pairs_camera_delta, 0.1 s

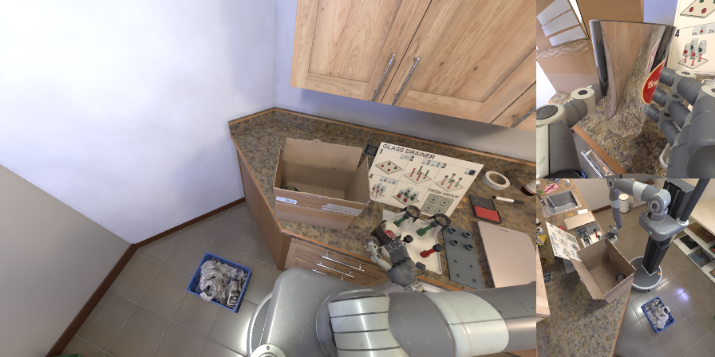R 465 266 852, -38 -74 55, 89 -13 45, 65, tips 0 -43 175, 30 48 178, 0 45 178, -30 42 178. Base. Camera 1848, 0 -59 -81

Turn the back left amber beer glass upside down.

position x=-1 y=-9 z=-11 rotation rx=-8.6 ry=-17.6 rz=+13.0 grip=-15 thumb thumb_x=+0 thumb_y=+15 thumb_z=-3 index index_x=+0 index_y=-6 index_z=+0 middle middle_x=+0 middle_y=-8 middle_z=-1 ring ring_x=+0 ring_y=-9 ring_z=-1 | base forward=+0 left=+0 turn_left=+0.0
